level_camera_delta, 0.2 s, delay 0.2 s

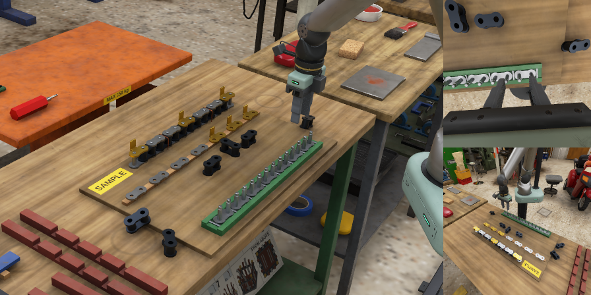R 255 768 1453, 0 100 0, 56 0 83, 42. Camera 887, 4 52 85, 100 -8 0

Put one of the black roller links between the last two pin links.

R402521484500502500500
